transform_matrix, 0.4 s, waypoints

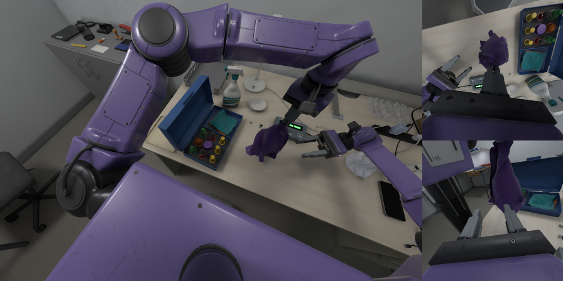R 462 -195 210, -50 85 -17, 86 51 0, 49. L 453 -83 332, -5 1 -100, 33 94 0, 3. Base. Head 25 62. Camera 109 27 697, 43 20 -88, 42 -91 0
right matrix: -0.083 0.862 -0.500 0.462 0.149 0.507 0.849 -0.195 0.985 -0.004 -0.171 0.210; gripper: 0.049
left matrix: -0.943 0.330 -0.048 0.453 0.330 0.944 0.015 -0.083 0.050 -0.002 -0.999 0.332; gripper: 0.003
base: 0.000 0.000 0.000
head: 0.435 1.082

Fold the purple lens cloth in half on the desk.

right matrix: -0.058 0.911 -0.409 0.446 0.115 0.413 0.903 -0.190 0.992 0.006 -0.128 0.195; gripper: 0.046
left matrix: -0.942 0.331 -0.048 0.453 0.331 0.943 0.015 -0.083 0.050 -0.002 -0.999 0.332; gripper: 0.001
